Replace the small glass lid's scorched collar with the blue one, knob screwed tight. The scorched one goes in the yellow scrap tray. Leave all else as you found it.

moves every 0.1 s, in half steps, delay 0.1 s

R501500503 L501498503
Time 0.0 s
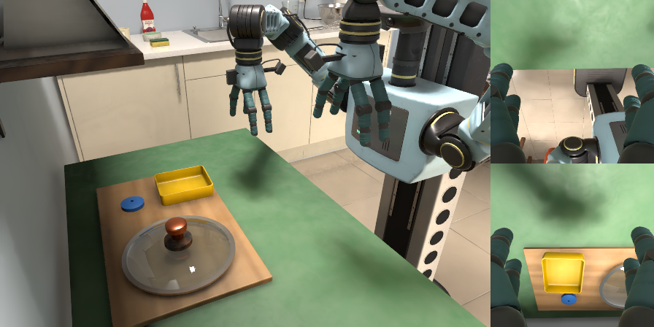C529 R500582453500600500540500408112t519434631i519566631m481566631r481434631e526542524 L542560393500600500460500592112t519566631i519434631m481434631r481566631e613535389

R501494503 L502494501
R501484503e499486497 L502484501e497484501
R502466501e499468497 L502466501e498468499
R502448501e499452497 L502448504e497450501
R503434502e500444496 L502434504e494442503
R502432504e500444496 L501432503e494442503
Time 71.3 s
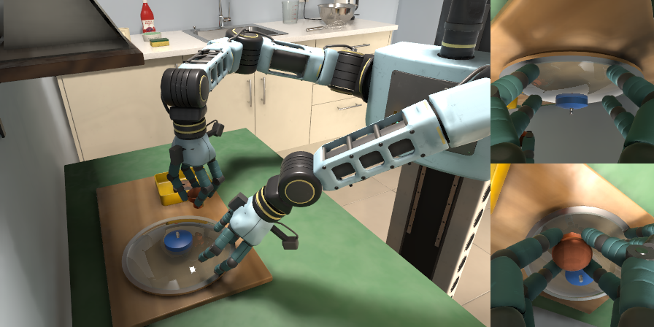C529 R472602402500600500587500451017t519484630i519517630m481518630r481482630e496547475 L485616379437576516475500403064t518541631i519460631m481458631r481541631e587540361

R478502454500396502500e506508444
R481500452500396500500e508512442
R481500452500394500500e510512441
R480500454498396500500e512512441
R480502454498398501500e514512442
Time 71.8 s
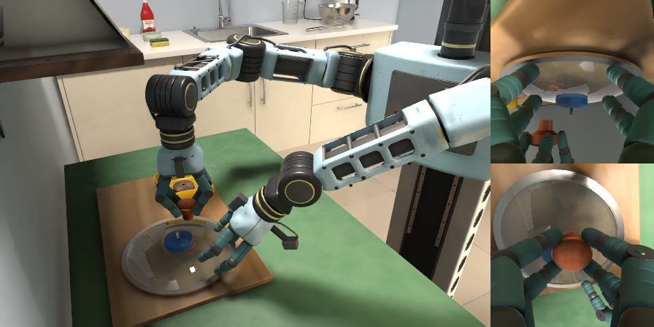C529 R468602393500600500598499521017t519484630i519517630m481518630r481482630e497548464 L485616379437576516475500403064t518541631i519460631m481458631r481541631e587540361

R480502456498402501500e517512440
R484500463500416502500
R488500472500436502500
R494500484500462502500
hold
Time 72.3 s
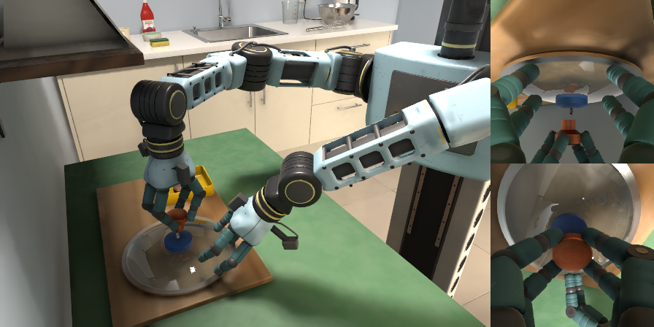C529 R465602385500600500569500572017t519484630i519517630m481518630r481482630e501550453 L485616379437576516475500403064t518541631i519460631m481458631r481541631e587540361

hold
hold
hold
R500500500500498500500
R500502500500490500500
R500504500502480500500
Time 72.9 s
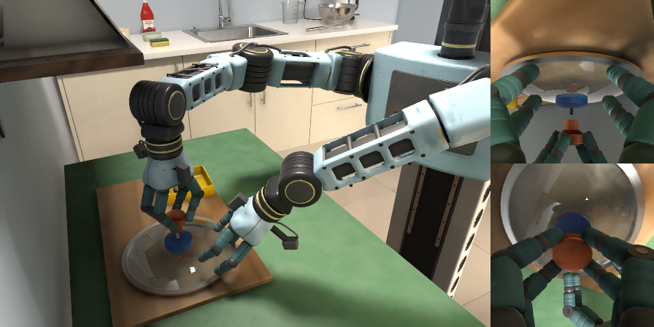C529 R464602384500600500565501576017t519484630i519517630m481518630r481482630e501551452 L485616379437576516475500403064t518541631i519460631m481458631r481541631e587540361

R500506498502482500500
R500510498
R500514500
R500514500500498500500
R502514500
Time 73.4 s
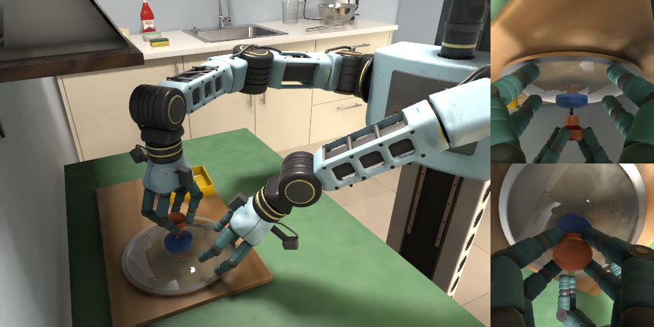C529 R464604384500600500559500581017t519484630i519517630m481518630r481482630e501552451 L485616379437576516475500403064t518541631i519460631m481458631r481541631e587540361

R502514500
hold
Ri500483493m500481492r500520491
hold
hold
R500502500500514500500t500509497r500520492
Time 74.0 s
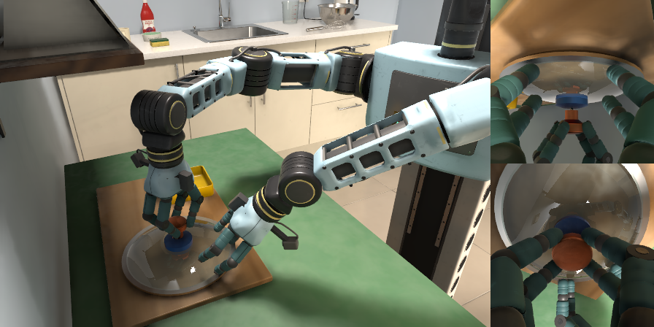C529 R464606384500600500558500581017t519484630i519517630m481518630r481482630e501553452 L485616379437576516475500403064t518541631i519460631m481458631r481541631e587540361

R500502500500532500500i500482493
R500502500500572500500
R500502500500610500500e503494497
R500502500500638500500
R500502500500650500500
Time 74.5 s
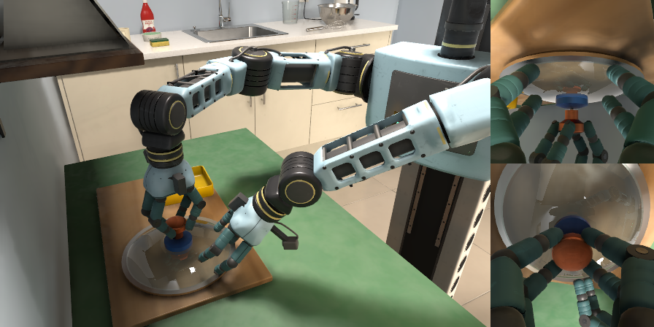C529 R464606384500600500586500551016t519484630i519517630m481518630r481482630e501553452 L485616379437576516475500403064t518541631i519461631m481458631r481541631e587540361

R500502500500656500500
R500502500500656500500e501496494
R500502500500656500500t499508497i500483493m500482492r500519492
R500502500500656498500
R500502500500656498500e504494493
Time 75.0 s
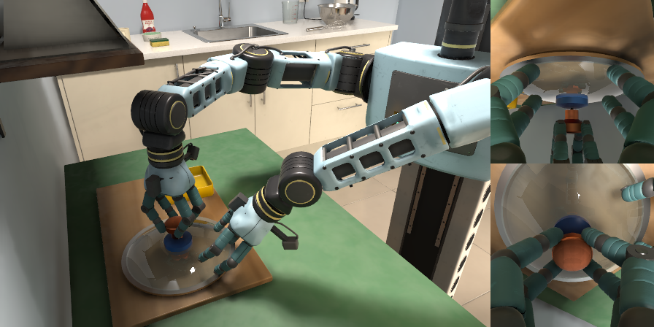C529 R464606384500600500586500449016t519484630i519517630m481518630r481482630e501551452 L485616379437576516475500403064t518541631i519461631m481458631r481541631e587540361

R500502500500656498500
R500502500500656500500
R500502500500658500500 L502516500
R500502500500658500500i500482493m500481492r500520492e503494497
R500502500500656500500
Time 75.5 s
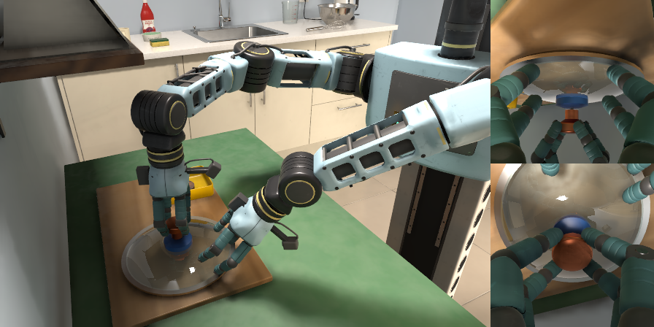C529 R464606384500600500495500400017t519484630i519517630m481518630r481482630e501550451 L485616379437576517475500403064t518541631i519461631m481458631r481541631e587540361

R500502500500656500500
R500502500500656500500e505492497
R500502502500656500500
R500502500500656500500
R500502500500656500500
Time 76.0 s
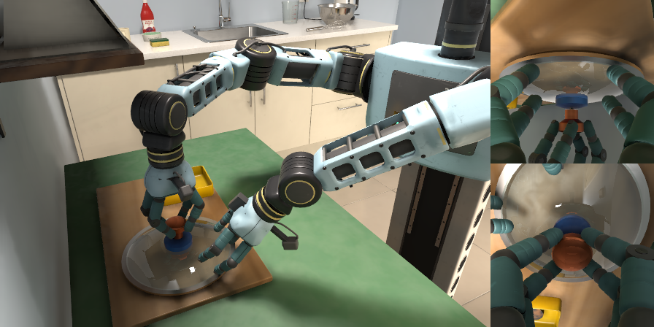C529 R464606384500600500409500458017t519484630i519516630m481518630r481482630e502549451 L485616379437576517475500403064t518541631i519460631m481458631r481541631e587540361

R500502500498656500500e502492499
R500502500498656500500
R500502500500656500500
R500502500500656500500e505492497
R500502500500656500500
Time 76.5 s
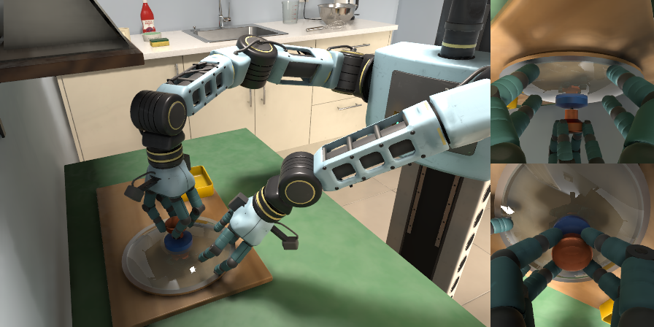C529 R464606384500600500420500560016t519483630i519516630m481518630r481482630e502548451 L485616379437576517475500403064t518541631i519460631m481458631r481541631e587540361

R500502500500656500500
R500502500500650500500t500507498i500487495m500485494r500515494e506490493
R500502500502618500500t500502499i500495498m500495498r500505498
R500502500502580500500t500499500i500501500m500501500r500499500
R500502498500542500500t500497500i500503500m500503500r500497500
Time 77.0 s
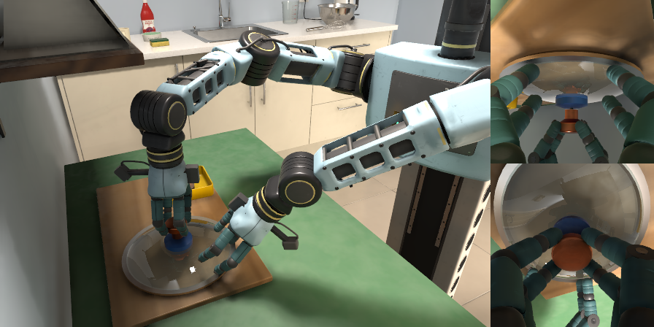C529 R464606384500600500506500600018t519483630i519517630m481519630r481481630e503546450 L485616379437576517475500403064t518541631i519460631m481458631r481541631e587540361

Rt500495500i500505500m500505500r500495500
Rt500492500i500509500m500507500r500493500
Rt500493501i500509501m500507501
Ri500505501m500503501
hold
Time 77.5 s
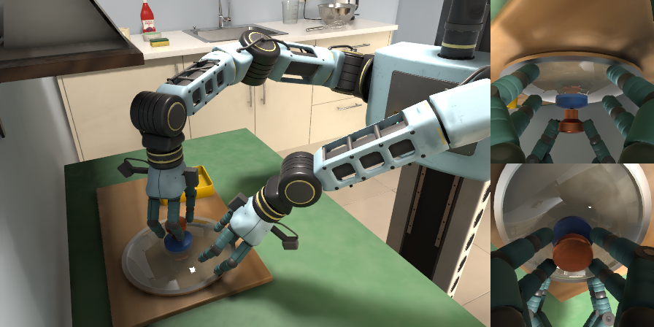C529 R464607384500600500519500598035t519474630i519526631m481526630r481474631e503545450 L485616379437576517475500403064t518541631i519460631m481458631r481541631e587540361

R502498500500474500500
R502494500502426500500r500500501
R501494502502382500500
R500496500500356500500e500506502
R500498502500346500500
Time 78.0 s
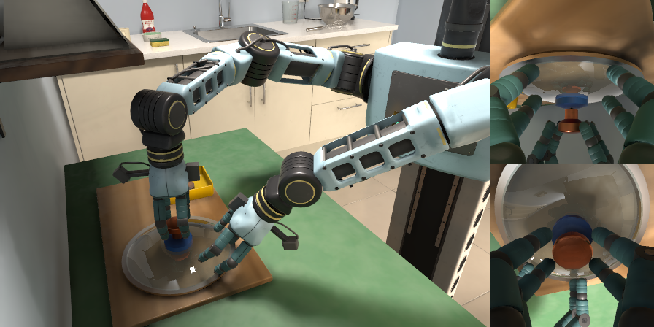C529 R464606384500600501478499598037t519473631i519527631m481526631r481473631e503546450 L485616379437576517475500403064t518541631i519460631m481458631r481541631e587540361

R500498500500344500500
R502500500500342500500
R500500500500342500500e498508501
R500502500500342500500
R500500500500342500500
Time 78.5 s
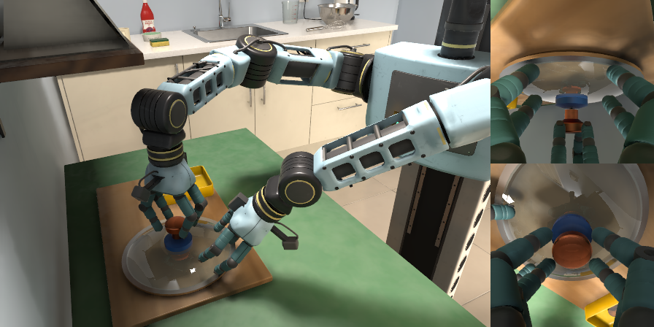C529 R464606384500600500403500526037t519473631i519527631m481526631r481473631e502547451 L485616379437576517475500403064t518541631i519460631m481458631r481541631e587540361

R502500500500342500500
R502500500500342500500e498508500
R500502500500342500500
R500500500500342500500
R500500500500342498500e501506494
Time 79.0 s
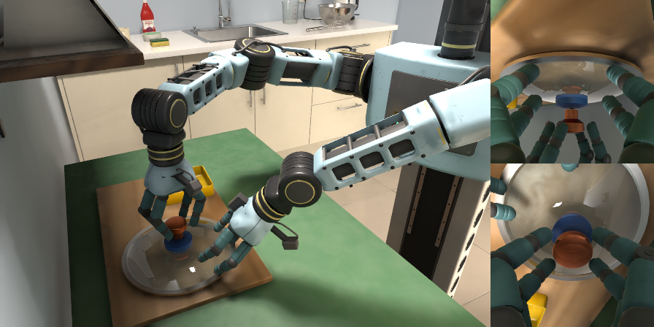C529 R464606384500600499433499426037t519473631i519527631m481526631r481473631e501549452 L485616379437576517475500403064t518541631i519460631m481458631r481541631e587540361

R500500500500342500500
R500500498500342500500
R500500500500342500500
R500502500502342500500e504504493
R500502500502342500500
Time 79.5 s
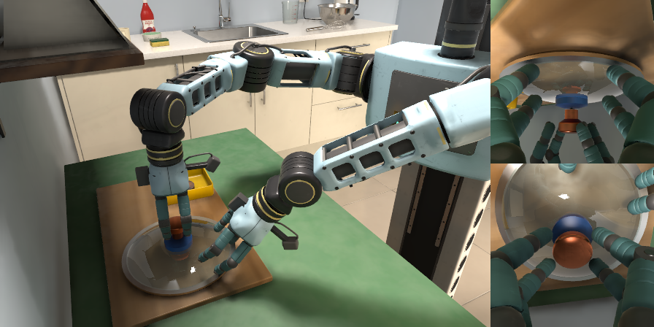C529 R464605384501600499536499407037t519473631i519527631m481526631r481473631e501550452 L485616379437576517475500403064t518541631i519460631m481458631r481541631e587540361

R502500499500342500500
R502500499500342500500
R502500500500342500500
R500500500500342500500e501506496
R500500500500342500500t500505500i500494500m500495500r500506500
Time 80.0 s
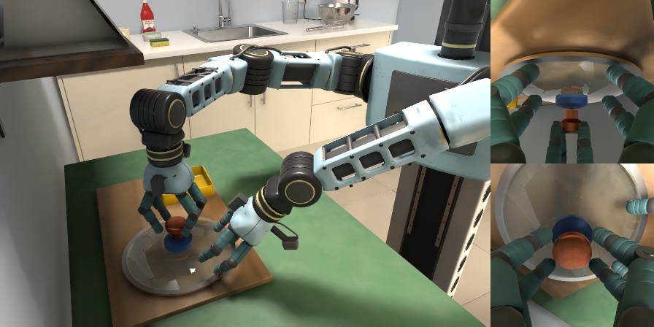C529 R464606384500600500599500489037t519473631i519527631m481526631r481473631e501552451 L485616379437576517475500403064t518541631i519460631m481458631r481541631e587540361

R500500500500342500500
R500500500500364500500i500494500m500495500r500506500e501502496
R500500500500402500500t499505500i500494500m500495500r500505500
Rt499500500i500498499m500499500r500502499
R502500500500492502500t500504499i500492497m500492498r500509497
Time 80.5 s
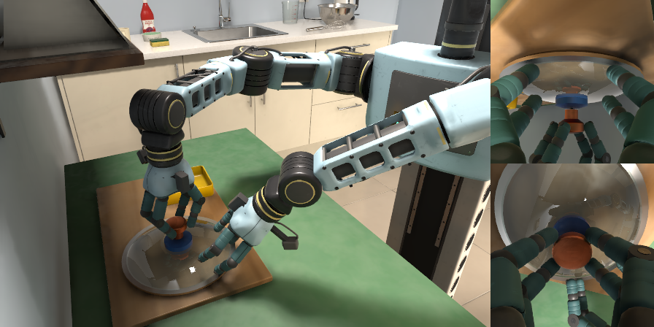C529 R464606384500600501568499573024t519480631i519520631m481521631r481479632e501552451 L485616379437576517475500403064t518541631i519460631m481458631r481541631e587540361

R502500500500540502500t500509496i500484493m500484494r500517493
R500500500500590500500t500513495i500480492m500480492r500521491
R500500500500626500500r500521491e503496495
R500498500500646500500t500511496i500480492m500480492r500522491
R500498500500652500500t500513495i500478490m500478490r500524489
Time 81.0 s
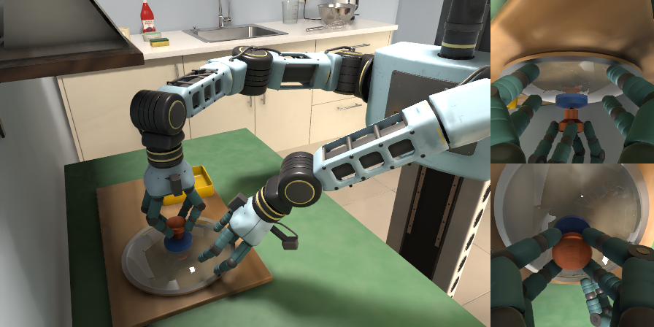C529 R464606384500600500593500537018t519482629i519517630m481518630r481482630e501552451 L485616379437576517475500403064t518541631i519460631m481458631r481541631e587540361

R500498500500656500500t500514494i500475488m500475488r500526487
R500498500500656500500r500527487e503494497
R502498500500656500500
R502498500500656500500i500475488
R502498500500656500500t499513495e503492497
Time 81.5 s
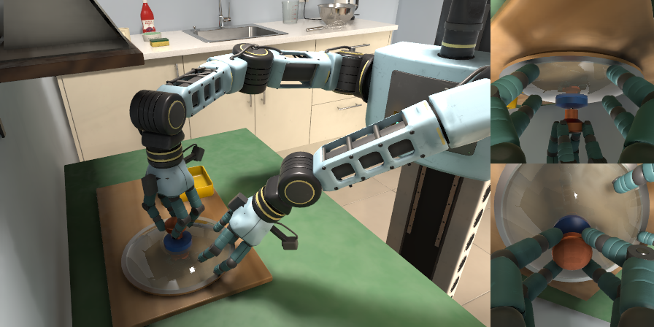C529 R464606384500600500577500436017t519483629i519517630m481517630r481483630e501551451 L485616379437576517475500403064t518541631i519460631m481458631r481541631e587540361

R502498500500656500500
R500498500500656500500
R500498500500656500500
R500498500500658500500e503492495
R502498500500658500500
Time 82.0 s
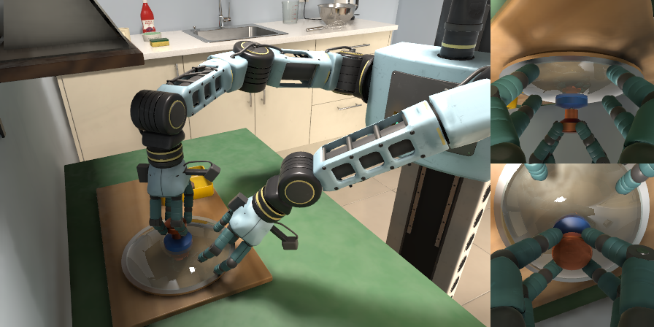C529 R464606384500600499480500402017t519483629i519517630m481517630r481483630e501550452 L485616379437576517475500403064t518541631i519460631m481458631r481541631e587540361

R502498500500656500500 L504514501
R502498500500656500500e503492495
R502498500500656500500
R502498500500656500500
R502498500500656500500e505492495
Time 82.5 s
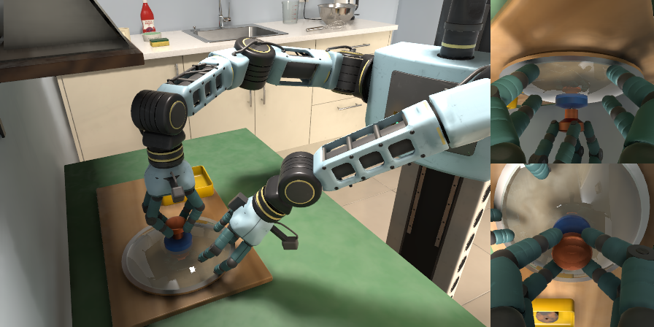C529 R464606384500600500404500473017t519483629i519517630m481517630r481482630e502548452 L485616379437576517475500403064t518541631i519460631m481458631r481541631e587540361

R500498500500656500500
R500498500500656500500 L502514500
R500498500500656500500e508490494
R502498500500656500500
R502498500500656500500
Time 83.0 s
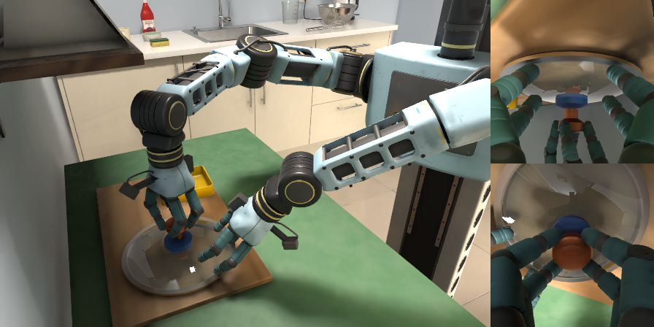C529 R464606384500600500431500572017t519483629i519517630m481517630r481482630e502547451 L485616379437576517475500403064t518541631i519460631m481458631r481541631e587540361

R502498500500656500500
R502498500500636500500t500507498i500487495m500487495r500514495
R502498500500600500500t500501500i500501500m500501500r500501500e504494493
R502498500500558500500t500498500i500502500m500502500r500498500
R500498500500528500500t500496500i500504500m500504500r500496500
